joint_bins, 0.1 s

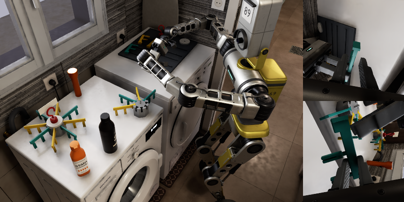R joints 109 85 -106 115 -67 37 -115, 477 -266 1088, 60 59 -54, 38 38 84, 17. L joints 93 -9 -81 47 127 -74 15, 451 -208 1103, -31 -67 -68, 49 50 -71, 24. Torso joints 429. Base. Camera 544 935 1915, -4 -72 -69, -100 6 0

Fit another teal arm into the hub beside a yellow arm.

128 128 128 128 128 128 128 1 126 127 128 129 127 130 128 55 128 128 128 128
